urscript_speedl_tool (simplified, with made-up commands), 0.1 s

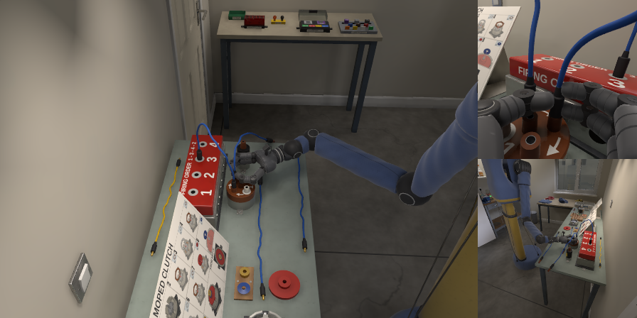R -31 1072 1122, -89 8 -45, -45 -6 89, 7, tips 0 -15 158, 15 13 161, -15 15 161. Base. Camera 1193, -1 66 75, 100 1 0

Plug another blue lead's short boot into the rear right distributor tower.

speedl(in_tool([0.020, 0.003, -0.095, 0.00, 0.00, 0.00]), a=5)
rq_move(219)
set_thumb([0.000, -0.091, 0.021])
set_index([0.000, 0.081, 0.010])
set_middle([0.000, 0.081, 0.011])
set_base([0.000, 0.000, 0.00])
